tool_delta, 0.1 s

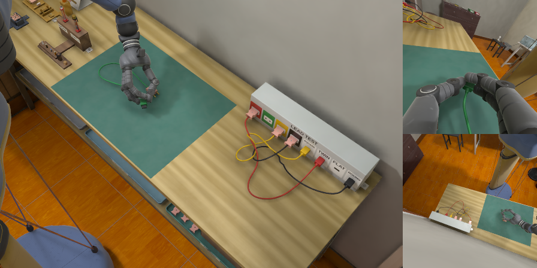R -208 1191 968, 23 48 -85, -88 -28 -39, 5, tips 0 -20 177, 15 -2 169, -15 16 176. Base. Camera 1261, 0 83 56, 100 0 0

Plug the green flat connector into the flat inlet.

R535485509507502496495t500513495i500500500m500481492 B500500500
